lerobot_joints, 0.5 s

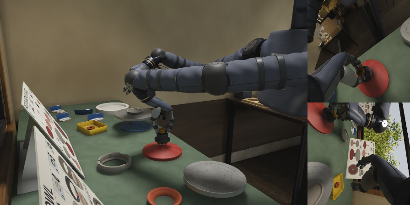R joints 41 61 -28 99 83 -54 -67, 619 -335 211, 66 -13 -74, 27 96 7, 53, tips 15 13 124, 24 81 125, 6 80 125, -10 40 66, -22 39 59. L joints 81 -14 -90 34 117 -99 -112, 499 -106 99, 0 1 -100, 95 31 0, 26, tips 17 -25 124, 24 -66 125, 6 -66 125, -10 -43 56, -22 -42 51. Torso joints 676. Base. Camera 644 800 434, -12 -96 -24, -99 12 0
{"right_j1.pos": 41.4, "right_j2.pos": 61.0, "right_j3.pos": -27.8, "right_j4.pos": 99.2, "right_j5.pos": 82.8, "right_j6.pos": -54.0, "right_j7.pos": -66.5, "right_grip.pos": 55, "right_thumb_x.pos": 15.2, "right_thumb_y.pos": 12.9, "right_thumb_z.pos": 124.4, "right_index_x.pos": 24.1, "right_index_y.pos": 80.7, "right_index_z.pos": 125.3, "right_middle_x.pos": 5.9, "right_middle_y.pos": 80.4, "right_middle_z.pos": 125.3, "right_ring_x.pos": -9.6, "right_ring_y.pos": 39.9, "right_ring_z.pos": 65.9, "right_little_x.pos": -21.6, "right_little_y.pos": 38.7, "right_little_z.pos": 59.2, "left_j1.pos": 81.3, "left_j2.pos": -13.5, "left_j3.pos": -90.0, "left_j4.pos": 34.2, "left_j5.pos": 117.4, "left_j6.pos": -99.4, "left_j7.pos": -112.5, "left_grip.pos": 27, "left_thumb_x.pos": 16.6, "left_thumb_y.pos": -25.1, "left_thumb_z.pos": 124.3, "left_index_x.pos": 24.0, "left_index_y.pos": -66.0, "left_index_z.pos": 125.2, "left_middle_x.pos": 6.3, "left_middle_y.pos": -66.0, "left_middle_z.pos": 125.0, "left_ring_x.pos": -10.1, "left_ring_y.pos": -43.1, "left_ring_z.pos": 55.8, "left_little_x.pos": -22.1, "left_little_y.pos": -42.2, "left_little_z.pos": 50.8, "t1.pos": 675.7, "forward.pos": 0.0, "left.pos": 0.0, "turn_left.pos": 0.0}

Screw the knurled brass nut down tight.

{"right_j1.pos": 41.2, "right_j2.pos": 61.1, "right_j3.pos": -27.7, "right_j4.pos": 99.1, "right_j5.pos": 82.9, "right_j6.pos": -53.8, "right_j7.pos": -66.8, "right_grip.pos": 55, "right_thumb_x.pos": 15.3, "right_thumb_y.pos": 12.9, "right_thumb_z.pos": 124.4, "right_index_x.pos": 24.1, "right_index_y.pos": 80.9, "right_index_z.pos": 125.3, "right_middle_x.pos": 5.9, "right_middle_y.pos": 80.4, "right_middle_z.pos": 125.3, "right_ring_x.pos": -9.6, "right_ring_y.pos": 39.8, "right_ring_z.pos": 65.9, "right_little_x.pos": -21.3, "right_little_y.pos": 38.8, "right_little_z.pos": 58.9, "left_j1.pos": 80.5, "left_j2.pos": 8.8, "left_j3.pos": -90.6, "left_j4.pos": 72.5, "left_j5.pos": 110.6, "left_j6.pos": -60.9, "left_j7.pos": -53.5, "left_grip.pos": 37, "left_thumb_x.pos": 15.7, "left_thumb_y.pos": -21.1, "left_thumb_z.pos": 124.3, "left_index_x.pos": 24.0, "left_index_y.pos": -71.4, "left_index_z.pos": 125.2, "left_middle_x.pos": 6.3, "left_middle_y.pos": -71.5, "left_middle_z.pos": 125.0, "left_ring_x.pos": -10.0, "left_ring_y.pos": -40.7, "left_ring_z.pos": 63.1, "left_little_x.pos": -21.6, "left_little_y.pos": -40.6, "left_little_z.pos": 55.5, "t1.pos": 676.9, "forward.pos": 0.0, "left.pos": 0.0, "turn_left.pos": 0.0}
